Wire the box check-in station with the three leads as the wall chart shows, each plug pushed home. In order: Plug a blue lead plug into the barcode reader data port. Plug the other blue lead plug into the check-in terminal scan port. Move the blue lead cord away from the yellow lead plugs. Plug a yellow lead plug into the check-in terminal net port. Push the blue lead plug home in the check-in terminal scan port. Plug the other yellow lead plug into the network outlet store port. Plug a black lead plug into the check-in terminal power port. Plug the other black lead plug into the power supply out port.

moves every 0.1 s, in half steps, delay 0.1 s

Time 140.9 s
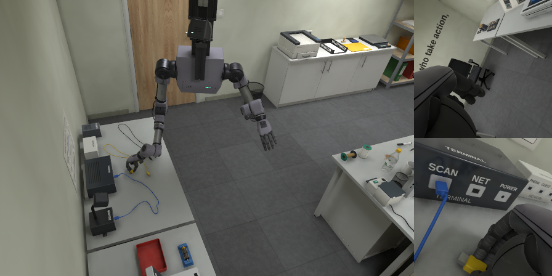C540 R387880601492599486403496525011t515534624i522561625m505560625r488541559l473538554e431800675 L598777571541590486502514599096t515512623i526395624m505394625r484394622l460398603e598789659

R486460501495516506500r500501498l500501498
R480466500491524511500
R479474498489528513500
R480480500489530513500
R477484499491530514500
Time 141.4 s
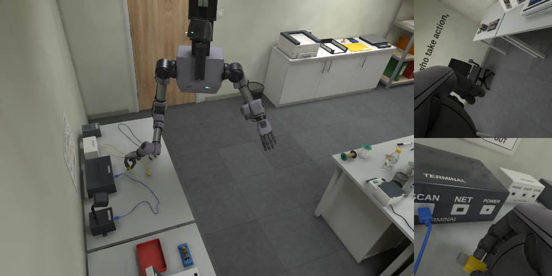C540 R383871601483597482409492540011t515534624i522561625m505560625r488542556l472539551e430800675 L598777571541590486502514599096t515512623i526395624m505394625r484394622l460398603e598789659

R477484499492530513500
R477484499491530511500
R479484498491528511500
R487490499494516509500
hold
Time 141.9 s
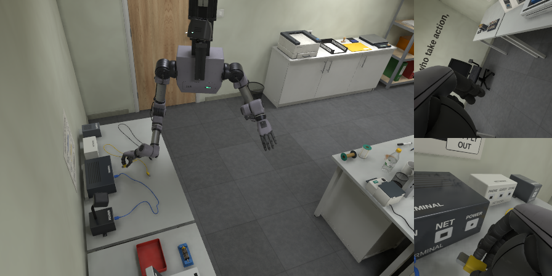C540 R377867601467592480424487564011t515534624i522561625m505560625r488542556l472539551e429800669 L598777571541590486502514599096t515512623i526395624m505394625r484394622l460398603e598789659

hold
hold
R492504496503512493500
R487508492503526488500
R482508489504530485500
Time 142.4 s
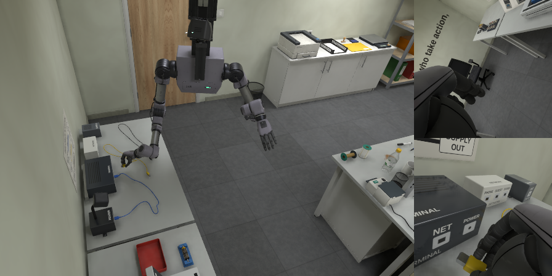C540 R376867601466592482427487567011t515534624i522561625m505560625r488542556l472539551e428800667 L598777571541590486502514599096t515512623i526395624m505394625r484394622l460398603e598789659

R483508490503530483500
R483510493503530483500
R481510491504530485500
R479510491505530484500
R476510490504528485500
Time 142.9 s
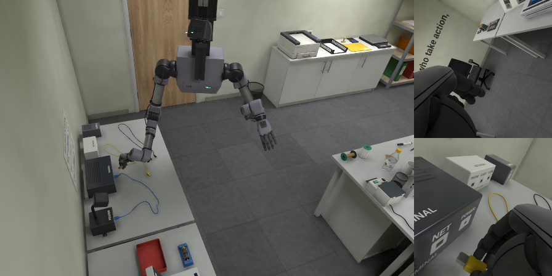C540 R372870599476597492447494585011t515534624i522561625m505560625r488542556l472539551e421799654 L598777571541590486502514599096t515512623i526395624m505394625r484394622l460398603e598789659

R475506489502520489500
R476504490501510494500
hold
R493500497
R500500500
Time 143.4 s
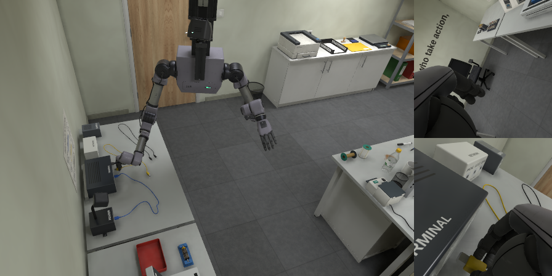C540 R366871597483598497460496592011t515534624i522561625m505560625r488542556l472539551e416796644 L598777570541590486502514599096t515512623i526395624m505394625r484394622l460398603e598789659

hold
hold
hold
R495500496500500497500t503521492i499489496m500489495r500501500l500501500
R489500495t503520493i499490497
R488500494502500499500t503519494m500490496
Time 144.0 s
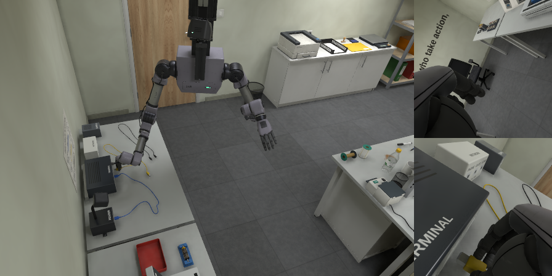C540 R366871596484599497460496592012t515534624i522561625m505560625r488543556l472540551e416795643 L598777571541590486502514599096t515512623i526395624m505394625r484394622l460398603e598789659

R492500496502500499500t502518494i499491497m500491496
R493500497t502517494
R492500499
R493500497m500492496
R494498495t502517494i499492497
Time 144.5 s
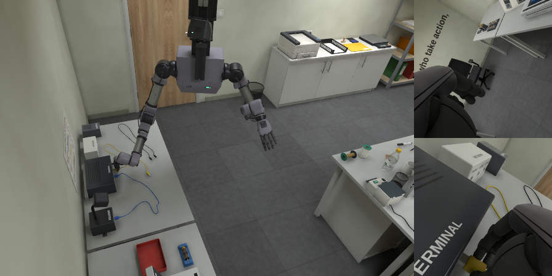C540 R363872596485599498460496592012t515533624i522561625m505560625r488543556l472540551e414794641 L598777571541590486502514599096t515512623i526395624m505394625r484394622l460398603e598789659

Rt502516494
R495498496m500492497
hold
hold
R495498496t502519493i499489496m500490495
R492498496t504530487i499484494m500485493
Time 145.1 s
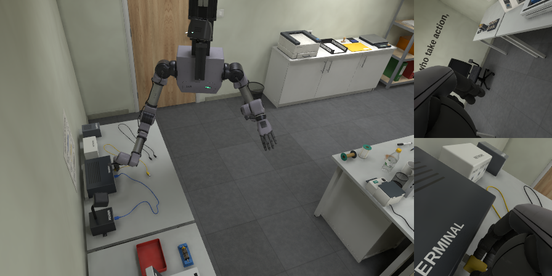C540 R363871595485599498460496592012t515534624i522561625m505560625r488543556l472540551e414794640 L598777571541590486502514599096t515512623i526395624m505394625r484394622l460398603e598789659

R488498494t505533485i499482493m500483492
R485498493
R483496490t505533484m500483491
R483494490
R481492487
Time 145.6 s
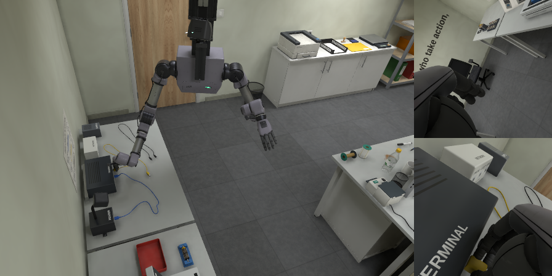C540 R362872595485599498460496592011t514534624i522561625m505560625r488543556l472540551e413793639 L599777571541590486502514599096t515512623i526395624m505394625r484394622l460398603e598789659

R477492485
R475490483
R473490483
R473490483
R469490481
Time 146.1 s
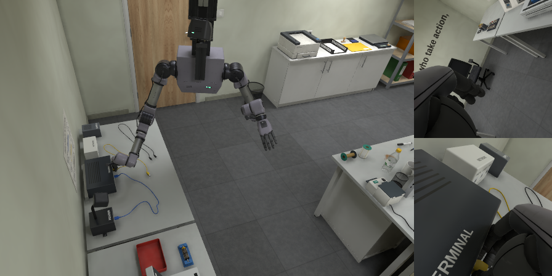C540 R360871595486599499461495592011t513535624i522561625m505560625r488543556l472540551e412792636 L599777571541590487503514599096t515512623i526395624m505394625r484394622l460398603e598789659

hold
hold
hold
R482492489t507530486i499485494m500484492
R494496495t506527488i499486495m500485493
R499498498t506526489i499487495m500486493
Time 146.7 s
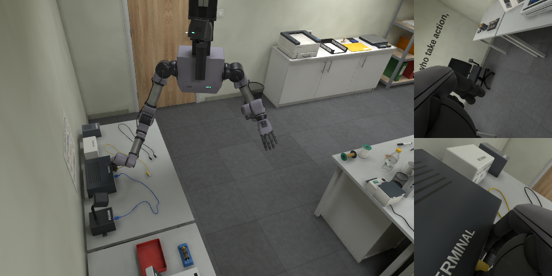C540 R360871594486599499461495592011t512535624i522561625m505560625r488543556l472540551e412792636 L599777571541590487502514599096t515512623i526395624m505394625r484394622l460398603e598789659

R503500500t505524490i499488496m500487494
R506502501t504524491
R507502503t504523491m500488495
R507502503t503522491i499489496
hold
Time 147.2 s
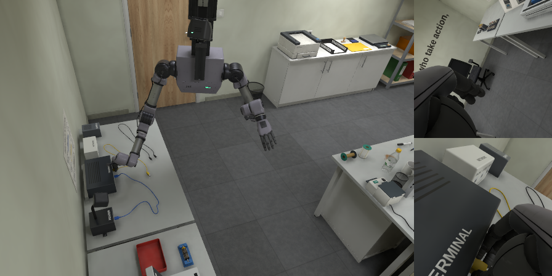C540 R360871595484599498460496592011t514534624i522561625m505560625r488543556l472540551e413793639 L598777570541590486502514599096t515512623i526395624m505394625r484394622l460398603e598789659

Rt502522492
hold
Rt501516494i499492497m500491496
R506502501t500506498i500497499m500497499
Rt500500499i500501500m500501500
R503500500t500499500
Ri500501500m500501500
Rt500499500
R500498500t500497500i500503500m500503500
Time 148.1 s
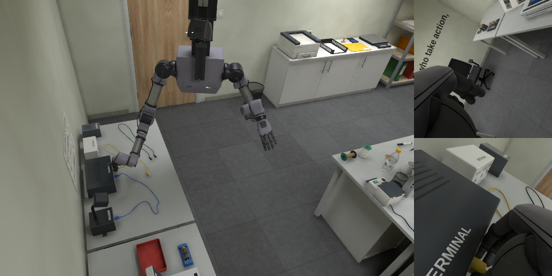C540 R361871595484599498460496592016t514532624i522564625m505563626r488543556l472540551e413793639 L598777571541590486502514599096t515512623i526395624m505394625r484394622l460398603e598789659

R503488500t500493500i501506500m500507499r500499503l500499502
R507476503498498501500m500505499r500499505l500499504
R516472508499488506500i500502500r500499505l500499504
R525472514497480510500t501499500r500499505l500499505
R530482518497474512500r500499505l500499504
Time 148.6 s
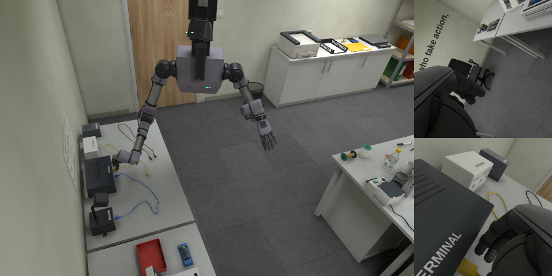C540 R363866595482598496455495589028t514526624i522569625m505568625r488542561l473539555e413795644 L598777570541590486502514599096t515512623i526395624m505394625r484394622l460398603e598789659

R527488517496472515500r500499504l500499503
R529492516496470515500l500499502
R529492516495470514500
R530492518495470514500
R527492517495474514500
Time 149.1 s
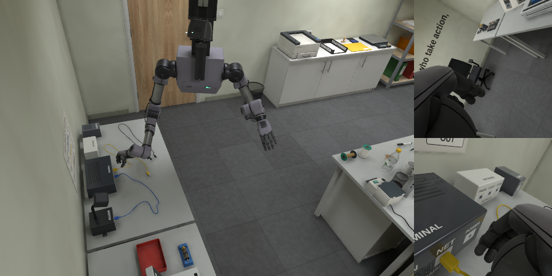C540 R370863599472595486435492575028t515526624i522568625m505568625r489540565l473538559e420799661 L598777571541590486502514599096t515512623i526395624m505394625r484394622l460398603e598789659

R517496510497482510500
hold
R499500498
hold
B501500500
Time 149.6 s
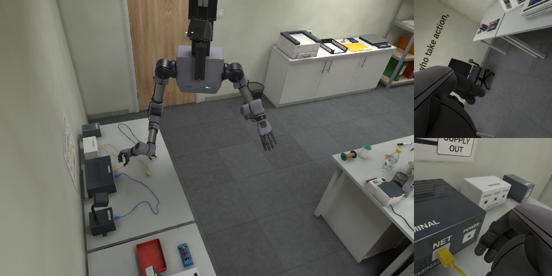C540 R373862601469593482427489568028t515526624i522568625m505568625r489541565l473538559e424800669 L598777570541590486502514599096t515512623i526395624m505394625r484394622l460398603e598789659

B509503500
B523509500
B536513500
B541515500
B534513500
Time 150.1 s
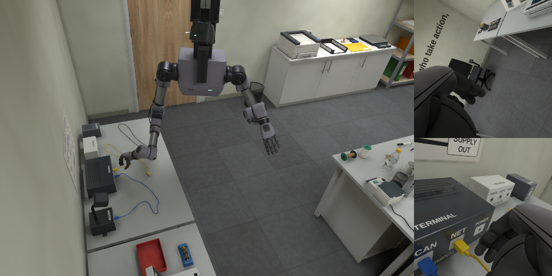C540 R377862590469593481427490568028t515526624i522568625m505568625r489541565l473538559e427800661 L602777560541590486503514599096t515512623i526395624m505394625r484394622l460398603e601789651

B520507500
hold
hold
hold
hold
